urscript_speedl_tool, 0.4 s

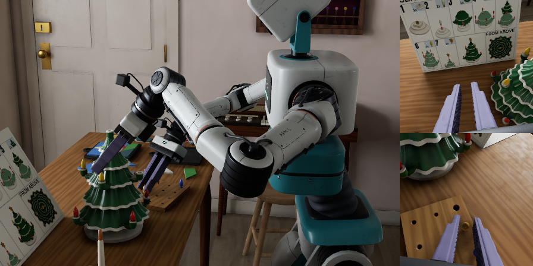R -167 651 1565, -50 78 -39, -62 0 79, 25. L -228 435 1174, -62 77 11, 15 -1 99, 19. Base. Camera 689, 0 29 96, 100 -1 0

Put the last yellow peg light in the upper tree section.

speedl(in_tool([0.000, 0.000, 0.000, 0.00, 0.00, 0.00]), a=5) # right
rq_move(255) # right
speedl(in_tool([0.000, 0.000, 0.000, 0.00, 0.00, 0.00]), a=5) # left
rq_move(218) # left
set_base([0.000, 0.000, 0.000])
